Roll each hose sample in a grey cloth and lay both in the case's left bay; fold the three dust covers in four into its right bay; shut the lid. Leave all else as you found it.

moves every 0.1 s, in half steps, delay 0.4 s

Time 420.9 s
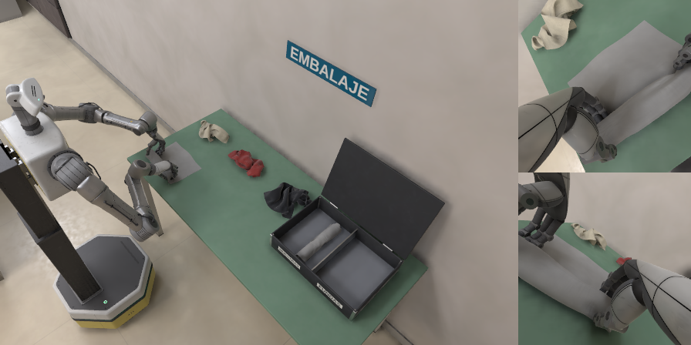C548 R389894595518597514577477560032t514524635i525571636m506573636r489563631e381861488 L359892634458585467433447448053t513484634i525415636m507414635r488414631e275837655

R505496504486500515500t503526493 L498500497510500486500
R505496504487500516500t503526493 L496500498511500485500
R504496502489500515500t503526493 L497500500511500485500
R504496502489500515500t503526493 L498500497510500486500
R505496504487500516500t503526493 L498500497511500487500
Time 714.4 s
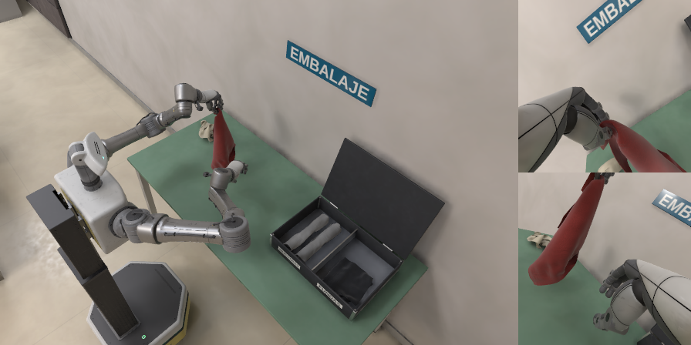C548 R483840548514595527543469585039t514523634i525579635m507578635r489579632e485780427 L459790607520597517429526434000t518453632i524440635m506442634r489446631e377814605

Lt502479490
Lt502479490
Lt502479490
Lt502479490
Lt502479490
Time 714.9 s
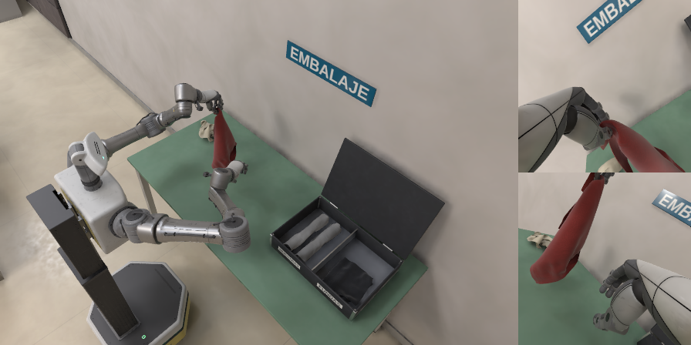C548 R483840548514595527543469585039t514523634i525579635m507578635r489579632e485780427 L459790607520597517429526434000t518453632i524440635m506442634r489446631e377814605

Lt502479490
Lt502479490
Lt502479490
Lt502479490
Lt502479490
